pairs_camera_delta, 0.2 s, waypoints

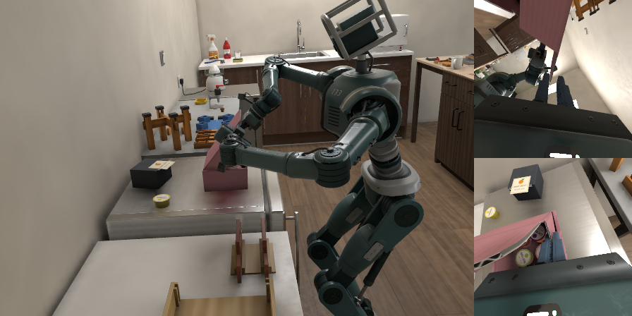R -15 -85 1596, -69 67 27, 6 -32 95, 3. L -10 -89 1368, 4 -36 93, -81 -56 -18, 16. Base. Camera 671, -7 -93 -35

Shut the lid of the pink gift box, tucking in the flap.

R: position x=+0 y=+0 z=+0 rotation rx=+0.0 ry=+0.0 rz=+0.2 grip=+2 | L: position x=+0 y=-1 z=+2 rotation rx=-0.1 ry=-0.1 rz=+0.1 | base forward=+0 left=+0 turn_left=+0.0
